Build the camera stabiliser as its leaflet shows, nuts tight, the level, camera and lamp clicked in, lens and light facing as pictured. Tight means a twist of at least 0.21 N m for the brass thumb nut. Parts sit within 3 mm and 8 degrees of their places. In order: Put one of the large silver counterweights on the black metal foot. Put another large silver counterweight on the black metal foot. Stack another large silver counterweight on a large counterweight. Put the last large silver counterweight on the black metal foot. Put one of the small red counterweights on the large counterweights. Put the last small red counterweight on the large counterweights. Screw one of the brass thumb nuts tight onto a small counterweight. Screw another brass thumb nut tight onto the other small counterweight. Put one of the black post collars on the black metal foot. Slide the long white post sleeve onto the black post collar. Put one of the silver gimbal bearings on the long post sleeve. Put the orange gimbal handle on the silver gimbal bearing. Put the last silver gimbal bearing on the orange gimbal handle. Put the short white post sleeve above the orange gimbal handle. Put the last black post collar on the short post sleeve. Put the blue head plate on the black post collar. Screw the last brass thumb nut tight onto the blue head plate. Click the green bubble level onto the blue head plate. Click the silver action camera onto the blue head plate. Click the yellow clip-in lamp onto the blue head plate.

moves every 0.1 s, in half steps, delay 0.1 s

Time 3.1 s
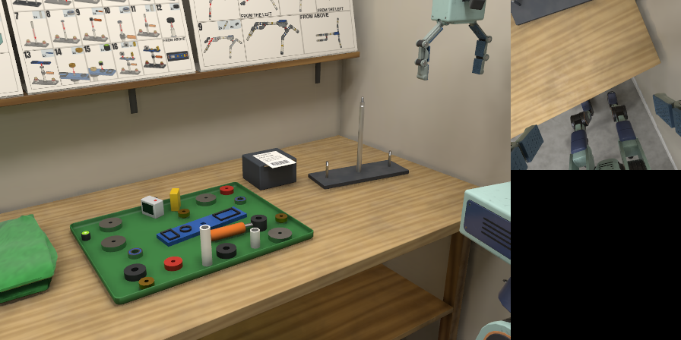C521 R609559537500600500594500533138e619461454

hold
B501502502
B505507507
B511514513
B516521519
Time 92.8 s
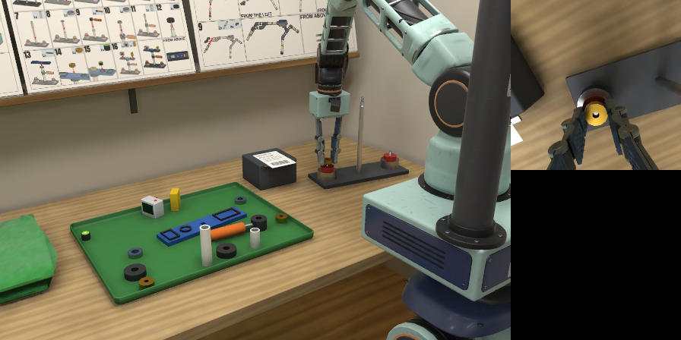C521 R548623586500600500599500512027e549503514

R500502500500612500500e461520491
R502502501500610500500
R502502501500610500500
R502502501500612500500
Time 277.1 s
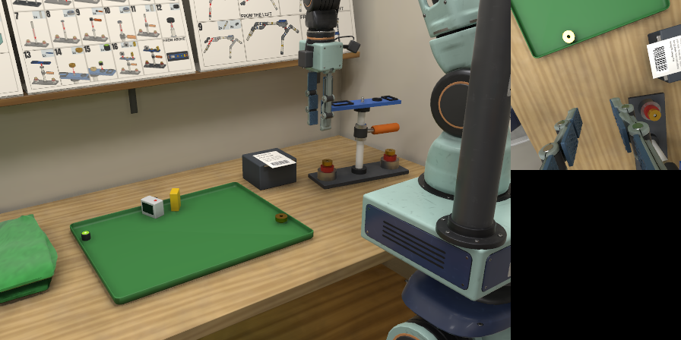C521 R533587542501600500453500588043e559468474

R440568441498496499500
R443576446500496500500
R449582454499496502500
R457590460499496502500
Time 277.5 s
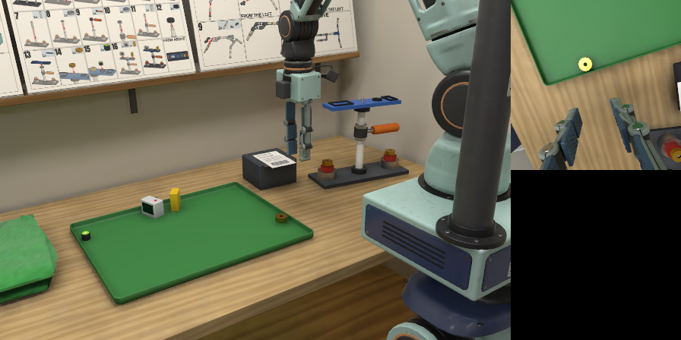C521 R520603530501600500450500587043e550473476

R465594471500496500500e441542524
R476590481e446544528
R486578490e460540530
R495556496501498502500
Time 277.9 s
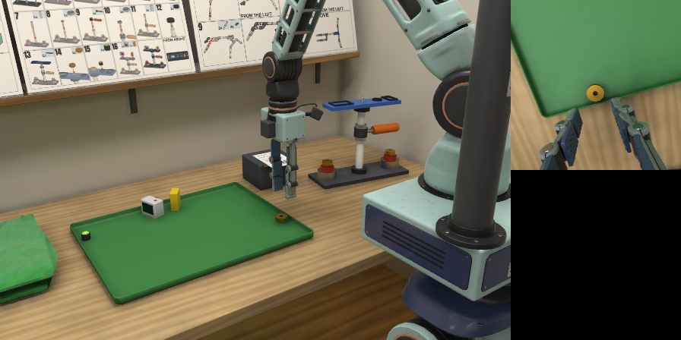C521 R513623524501600500448501586043e538482482

R499538498
R499518498
R500504500
hold
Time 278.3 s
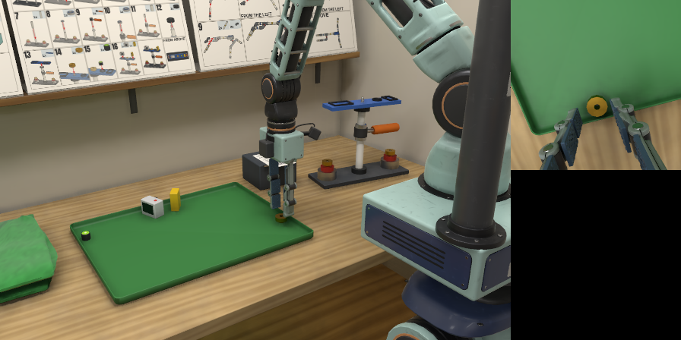C521 R513630524500600500447500585043e537485485

hold
R498514501
R496526501500498500500
R496528501
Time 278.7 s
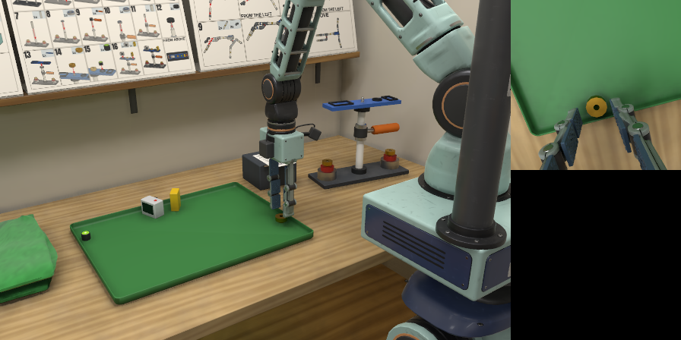C521 R513632524500600500447500585043e535487487

R498522499
R500512500
R500504500
hold
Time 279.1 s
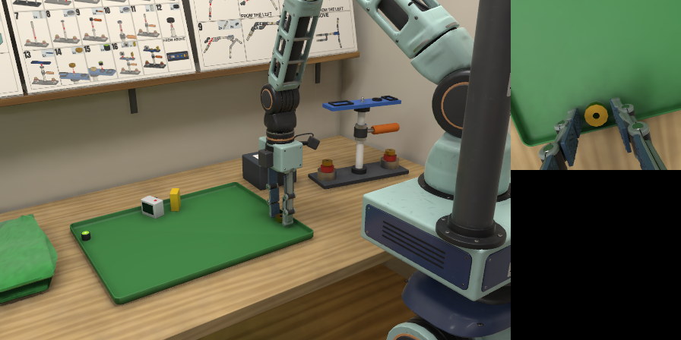C521 R512636524500600500447500585043e534489488

R500500500500500500481
R500500500
hold
hold
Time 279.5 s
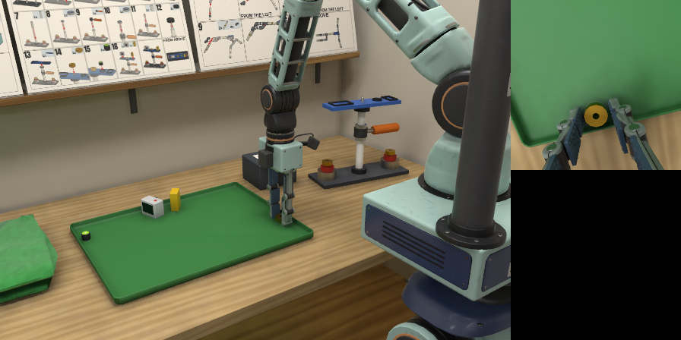C521 R512636524500600500447500585029e534489488

hold
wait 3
R500480500500500500490
R501456502
R506434508500498500500
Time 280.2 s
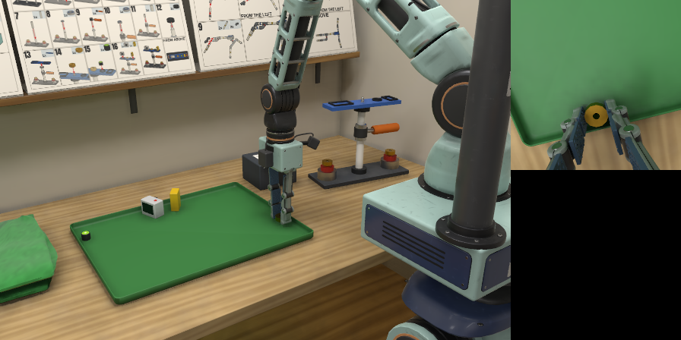C521 R512633524500600500447500585028e536486486

R516426517498494499500
R528422531498494499500
R542422543500494500500e546464484
R552426551500494500500e547470489
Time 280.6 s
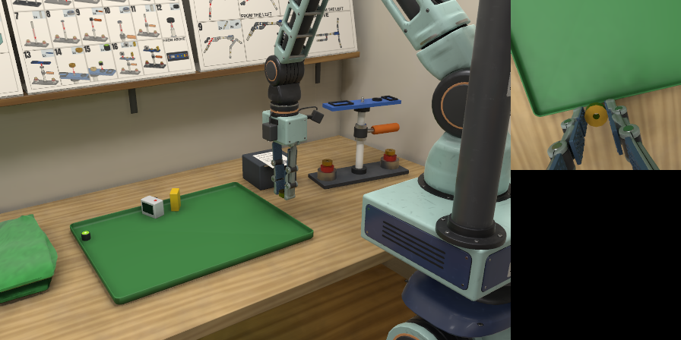C521 R517617529500600500444500583028e546477482

R558432552500494500500e547476495
R562436553500494500500
R562438553501494498500
R565440554501494498500
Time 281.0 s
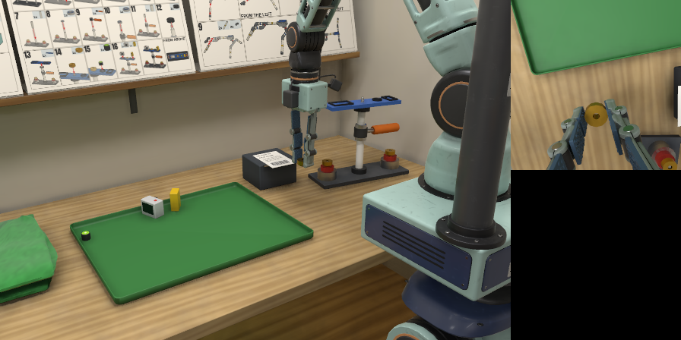C521 R530601541499600500440499580028e557472481

R567442555500494500500
R567444555500494500500
R565444554501494498500
R564446558501494498500
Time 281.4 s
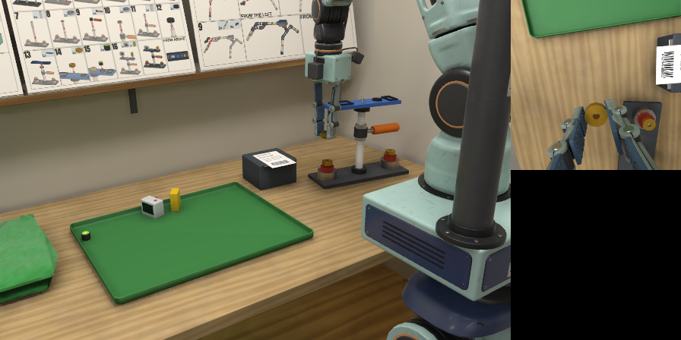C521 R545589552499600500436500577028e564470482

R567448563500494500500
R566450565500494500500
R560452567500494500500
R553454574501494498500
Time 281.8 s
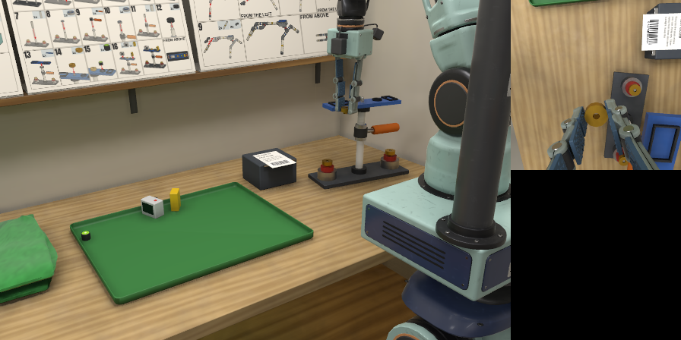C521 R559577566499600500433500574028e569472487

R548458579501494498500e502528549
R538464584502494501500e498536556
R526474583502494501500e501542561
R513492570
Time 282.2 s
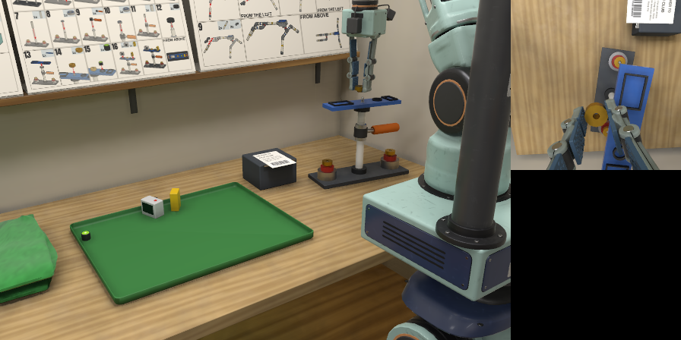C521 R569568583500600499429500571028e570479500

R503510553502496499500
R499520531
R498522514
R499514504
